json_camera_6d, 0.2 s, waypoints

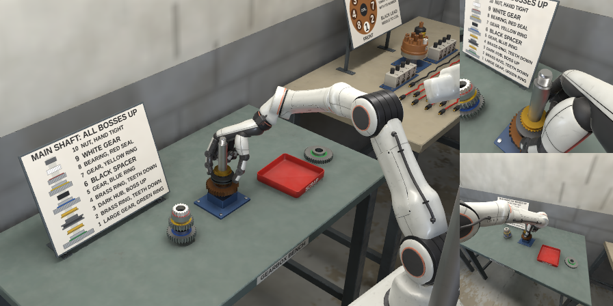R -20 62 1923, -21 96 18, -88 -26 39, 43, tips 21 23 177, 21 112 178, 9 62 106, -14 57 94, -31 55 85. Base. Camera 1202, 1 -84 -54
{"arm": {"position": [-0.020, 0.062, 1.923], "rotation": [-0.426, 0.072, -0.902, -0.880, -0.265, 0.395], "gripper": 0.043, "thumb": [0.021, 0.023, 0.177], "index": [0.021, 0.112, 0.178], "middle": [0.009, 0.062, 0.106], "ring": [-0.014, 0.057, 0.094], "little": [-0.031, 0.055, 0.085]}, "base": [0.000, 0.000, 0.000]}

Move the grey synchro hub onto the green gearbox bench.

{"arm": {"position": [-0.020, 0.062, 1.923], "rotation": [-0.426, 0.071, -0.902, -0.880, -0.265, 0.395], "gripper": 0.026, "thumb": [0.023, 0.043, 0.173], "index": [0.024, 0.088, 0.174], "middle": [0.009, 0.061, 0.101], "ring": [-0.014, 0.057, 0.090], "little": [-0.030, 0.056, 0.081]}, "base": [0.000, 0.000, 0.000]}
